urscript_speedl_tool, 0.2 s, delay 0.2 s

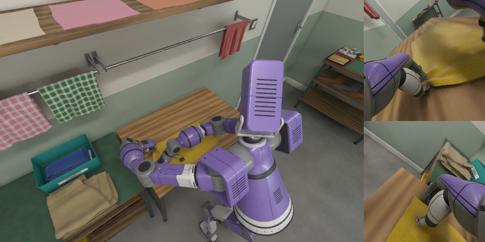R -101 1037 477, 0 100 1, -80 1 -60, 42, tips 14 18 124, 21 75 125, 4 74 125, -12 75 122. L -177 1037 633, 13 99 10, -79 16 -59, 0, tips 18 -46 122, 22 -59 126, 4 -53 124, -13 -51 122. Base. Camera 1052, 2 75 66, 100 -2 0

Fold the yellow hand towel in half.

speedl(in_tool([0.003, -0.007, -0.001, 0.01, 0.00, 0.00]), a=5) # right
rq_move(192) # right
set_thumb([0.001, 0.037, -0.007]) # right
set_index([0.000, -0.028, -0.003]) # right
set_middle([0.000, -0.017, -0.003]) # right
set_ring([0.000, -0.013, 0.000]) # right
speedl(in_tool([0.000, 0.000, 0.000, 0.00, 0.00, 0.00]), a=5) # left
rq_move(255) # left
set_thumb([0.000, 0.000, 0.000]) # left
set_index([0.000, 0.000, 0.000]) # left
set_middle([0.000, 0.000, 0.000]) # left
set_ring([0.000, 0.000, 0.000]) # left
set_base([0.000, 0.000, 0.00])
